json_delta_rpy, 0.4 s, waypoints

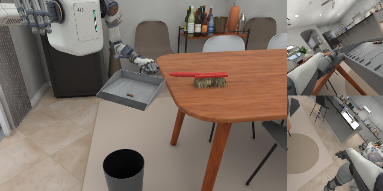R 402 -378 1102, -1 0 -100, 96 -27 -1, 96, tips 15 -12 123, 21 106 124, 4 106 125, -13 107 122, -28 104 102. L 408 113 782, 53 -12 -84, -84 -1 -54, 0, tips 65 -96 80, 21 -45 80, 5 -45 75, -12 -43 68, -28 -45 70. Camera 1024 -675 1190, -58 68 -44, 77 64 -2

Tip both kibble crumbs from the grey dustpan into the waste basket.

{"right": {"position": {"x": -0.9, "y": 0.2, "z": -0.2}, "rotation": {"roll": 0.2, "pitch": 0.0, "yaw": 0.5}}, "left": {"position": {"x": -27.6, "y": 20.6, "z": -81.6}, "rotation": {"roll": 5.2, "pitch": 0.9, "yaw": -4.2}, "thumb": {"thumb_x": -1.0, "thumb_y": -0.3, "thumb_z": -0.1}, "index": {"index_x": 0.2, "index_y": -0.7, "index_z": -2.8}, "middle": {"middle_x": 0.0, "middle_y": -0.6, "middle_z": -3.7}, "ring": {"ring_x": 0.0, "ring_y": -0.1, "ring_z": -3.0}, "little": {"little_x": -0.1, "little_y": 0.8, "little_z": -0.6}}}
